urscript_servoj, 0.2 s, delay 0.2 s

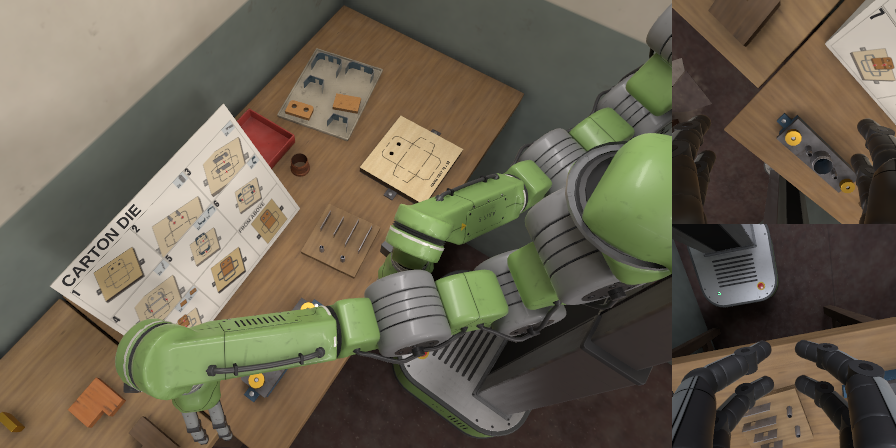R joints -68 3 65 42 123 145 109, 259 247 107, 0 0 -100, 14 99 0, 21, tips 18 -19 147, 18 18 147, -18 18 147, -18 -18 146. L joints 50 10 79 20 125 142 -150, 403 580 164, 0 0 -100, 71 -71 0, 126, tips 18 74 147, 18 -74 147, -18 -74 147, -18 74 147. Torso joints 793. Base. Camera 184 542 979, 26 -34 -90, -80 -60 0
servoj([-1.1920, 0.0568, 1.1413, 0.7404, 2.1384, 2.5222, 1.9001]) # right
rq_move(213) # right
set_thumb([0.018, -0.019, 0.147]) # right
set_index([0.018, 0.018, 0.147]) # right
set_middle([-0.018, 0.018, 0.147]) # right
set_ring([-0.018, -0.018, 0.146]) # right
servoj([0.8713, 0.1783, 1.3832, 0.3556, 2.1737, 2.4758, -2.6228]) # left
rq_move(0) # left
set_thumb([0.018, 0.074, 0.147]) # left
set_index([0.018, -0.074, 0.147]) # left
set_middle([-0.018, -0.074, 0.147]) # left
set_ring([-0.018, 0.074, 0.147]) # left
set_torso([0.793])
set_base([0.000, 0.000, 0.0000])

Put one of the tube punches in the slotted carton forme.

servoj([-1.1976, 0.0539, 1.1444, 0.7417, 2.1343, 2.5244, 1.9030]) # right
set_thumb([0.018, -0.018, 0.147]) # right
set_ring([-0.018, -0.018, 0.147]) # right
servoj([0.8761, 0.1712, 1.3917, 0.3568, 2.1741, 2.4780, -2.6287]) # left
set_base([0.076, -0.016, 0.0239])
